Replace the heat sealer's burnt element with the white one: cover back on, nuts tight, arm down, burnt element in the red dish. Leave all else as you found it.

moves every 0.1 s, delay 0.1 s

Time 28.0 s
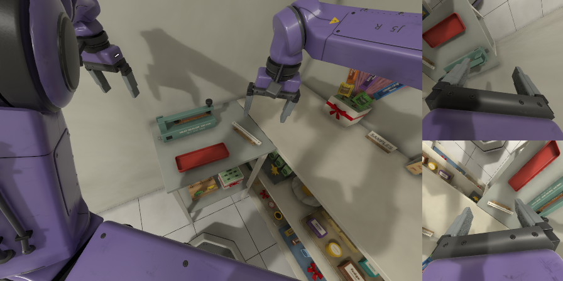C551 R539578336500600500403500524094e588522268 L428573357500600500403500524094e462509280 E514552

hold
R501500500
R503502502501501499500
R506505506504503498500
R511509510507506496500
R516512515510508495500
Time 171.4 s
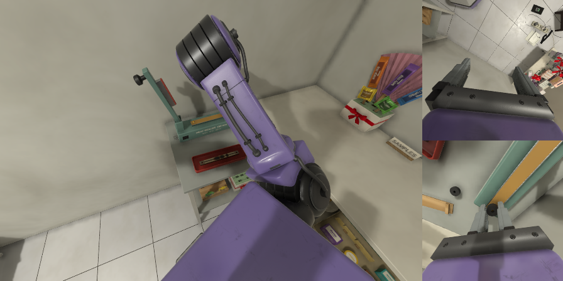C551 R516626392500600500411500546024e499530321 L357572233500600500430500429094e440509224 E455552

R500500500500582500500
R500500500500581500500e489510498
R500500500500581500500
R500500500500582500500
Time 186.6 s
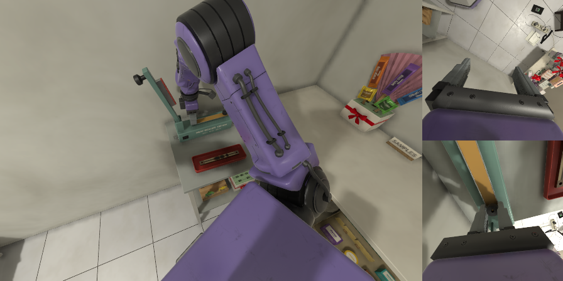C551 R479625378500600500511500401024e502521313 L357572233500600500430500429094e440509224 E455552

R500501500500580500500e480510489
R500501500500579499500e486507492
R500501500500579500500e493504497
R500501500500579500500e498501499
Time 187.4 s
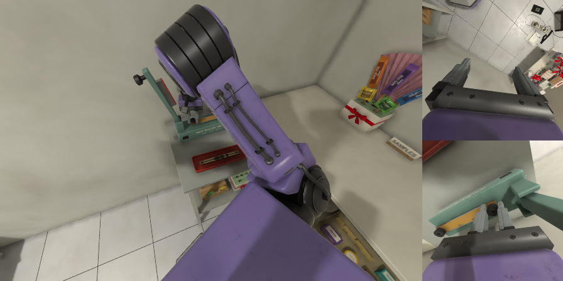C551 R479625378500600500400500503024e495524309 L357572233500600500430500429094e440509224 E455552

hold
R500501500500514500500
hold
hold
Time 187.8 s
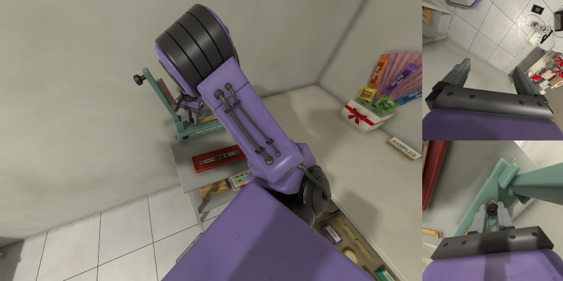C551 R479625378500600500408500540024e495524310 L357572233500600500430500429094e440509224 E455552

hold
R500501500500476500510
R500501500500452500507
R500500500500432500500
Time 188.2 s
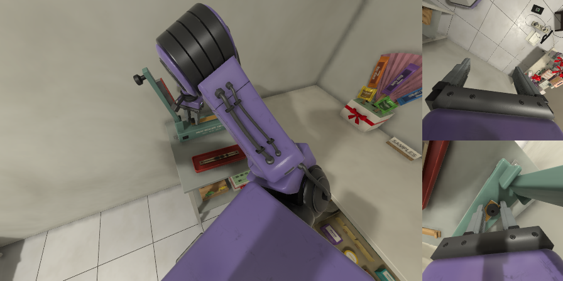C551 R479626378500600500405500531034e495524310 L357572233500600500430500429094e440509224 E455552

R500499500500425500500
R500499500500422500500
R500499500500422500500
R500500500500421500500
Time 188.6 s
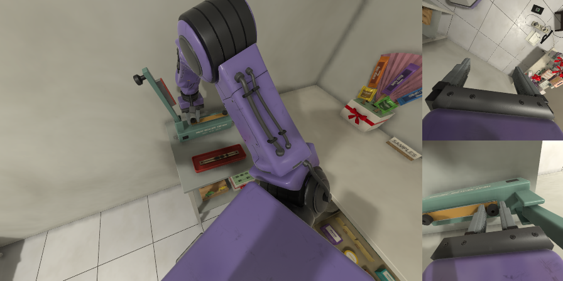C551 R479626378500600500411500454031e502521314 L357572233500600500430500429094e440509224 E455552

R500500500500421500500
R500500500500421500500
R499499500500421500500e527498517
R499499500500421500500
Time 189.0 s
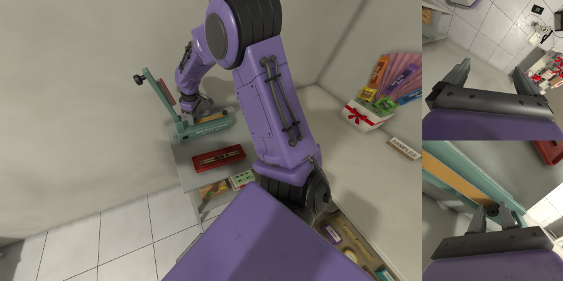C551 R479626378500600500477500403031e511519320 L357572233500600500430500429094e440509224 E455552

R500499500500421500500
R500500500500422500500
R500500500500422500500
R500500500500422501500
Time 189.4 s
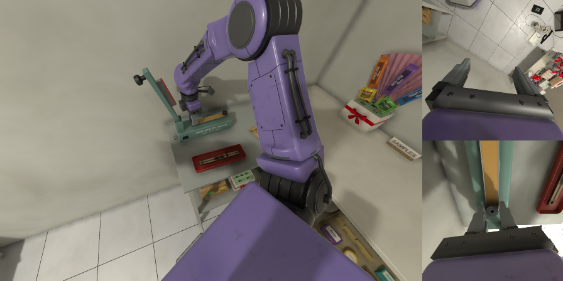C551 R479626378500600500558499419031e520520326 L357573233500600500430500429094e440509224 E455552

R500499500500421501500
R500499500500421501500
R500499501500425500500
R500500501501445500500
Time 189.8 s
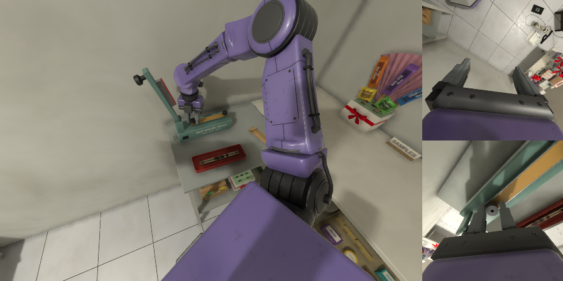C551 R479626378500600500600500491031e531523332 L357573233500600500430500429094e440509224 E455552

hold
hold
R500500499500496500500
hold
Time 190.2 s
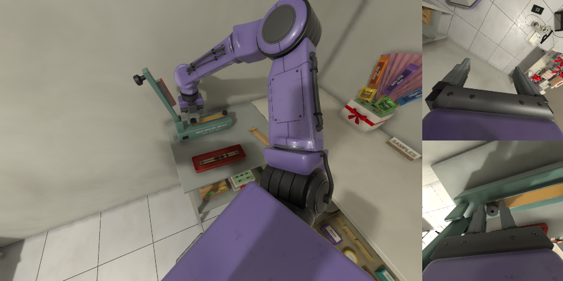C551 R479626378500600500596500528031e536526335 L357573233500600500430500429094e440509224 E455552

R500500500
R500500500500504500485
R500500500500524500500
R500500500500547500500
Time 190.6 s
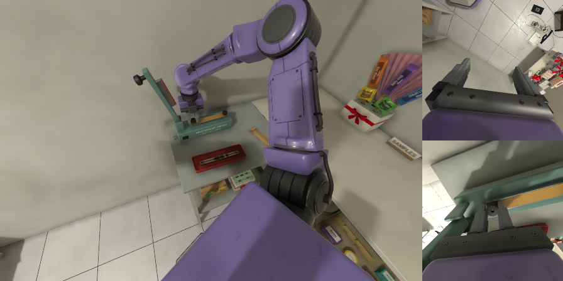C551 R479626378500600500597500526025e536526336 L357573233500600500430500429094e440509224 E455552

R500500500500565500500
R500500500500574500500
R500500500500577500500
R500500500500578500500e465489478
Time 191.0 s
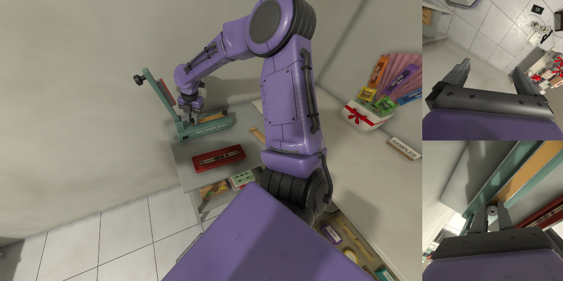C551 R479626378500600500592500461025e530522332 L357573233500600500430500429094e440509224 E455552

R500500500500579500500
R500500500500579500500
R500500500500579499500
R501500500500578499500
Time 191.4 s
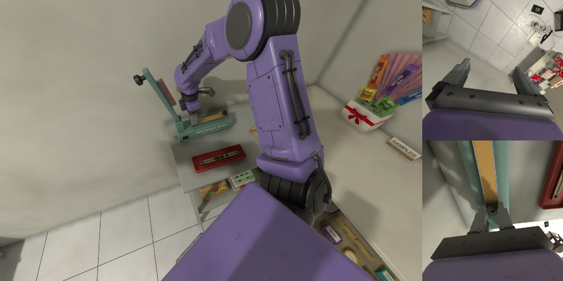C551 R479626378500600500531500405025e519519325 L357573233500600500430500429094e440509224 E455552

R501500500500578499500
R501500500500578499500
R501500500500579499500
R500500500500579499500
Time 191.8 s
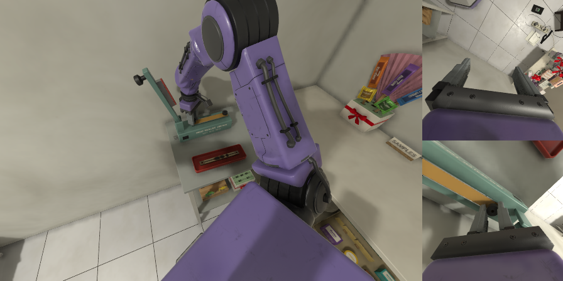C551 R479626378500600500449500414025e510519319 L357573233500600500430500429094e440509224 E455552

R500500500500579499500e471509482
R500500500500579500500
R500500500500578500500
R500500500500575500500
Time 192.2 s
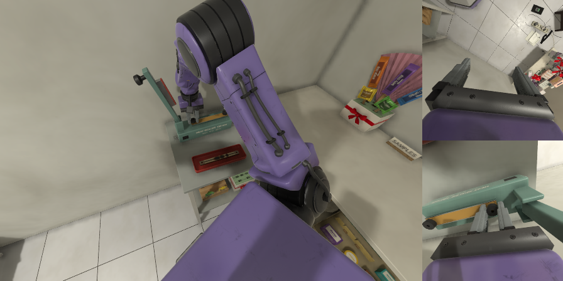C551 R479626378500600500402500483025e501521314 L357572233500600500430500429094e440509224 E455552

R500500500500555500500
hold
hold
R500500500500505500500
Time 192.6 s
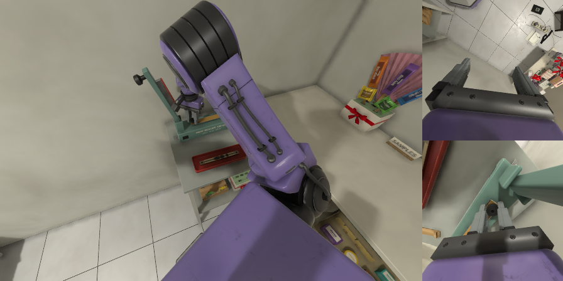C551 R479626378500600500408500538025e496524311 L357572233500600500430500429094e440509224 E455552

hold
hold
hold
R500500500500476500510e503498502
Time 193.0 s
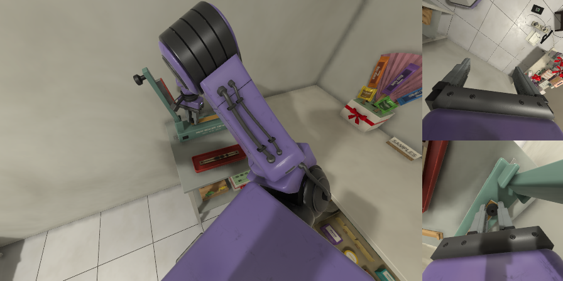C551 R479626378500600500409500541025e496524310 L357572233500600500430500429094e440509224 E455552

R500500500500452500506
R500500500500433500500
R500499500500425500500
R501499500500423500500
